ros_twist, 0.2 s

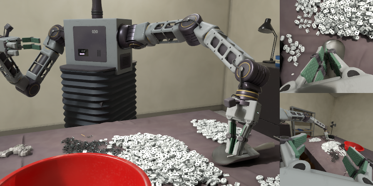R 500 -28 321, 0 100 -7, 99 -1 -12, 112. L 555 803 45, 37 -11 -92, -29 -96 0, 8. Camera 1315 835 383, -89 -39 -23, -41 91 0

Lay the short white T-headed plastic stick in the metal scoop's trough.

right_twist: {linear: {x: -0.001, y: -0.003, z: -0.003}, angular: {x: 0.00, y: 0.00, z: 0.00}}
right_gripper: {position: 0.112}
left_twist: {linear: {x: -0.001, y: -0.001, z: 0.002}, angular: {x: 0.00, y: 0.00, z: 0.00}}
left_gripper: {position: 0.006}
